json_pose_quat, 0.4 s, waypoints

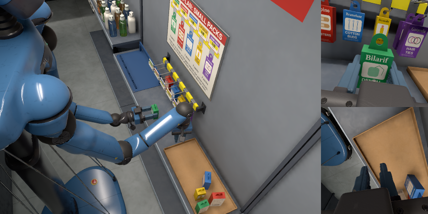R 561 -119 957, 0 1 -100, 97 -25 0, 22. L 523 128 905, 100 -8 0, -8 -100 0, 49. Base. Camera 177 -697 1988, 28 59 -76, 93 -38 4
{"right": {"position": [0.561, -0.119, 0.957], "rotation": [0.002, -0.791, -0.611, -0.002], "gripper": 0.022}, "left": {"position": [0.523, 0.128, 0.905], "rotation": [0.027, 0.706, -0.027, 0.708], "gripper": 0.049}, "base": [0.000, 0.000, 0.000]}

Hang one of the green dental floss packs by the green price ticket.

{"right": {"position": [0.614, -0.266, 0.945], "rotation": [-0.002, -0.840, -0.543, -0.001]}, "left": {"position": [0.544, 0.277, 0.940], "rotation": [0.006, 0.706, -0.003, 0.708], "gripper": 0.044}}
